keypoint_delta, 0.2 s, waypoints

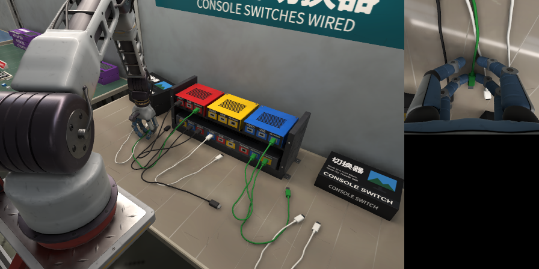R -235 665 903, 0 100 0, -93 0 36, 20, tips 19 -18 146, 18 17 146, -18 13 145, -18 -13 145. Base. Camera 1481, 1 59 80, 100 -2 0

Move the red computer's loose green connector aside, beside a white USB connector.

R500502500503500500494499502t500500500i500503502m500478489r500521490 B500499500
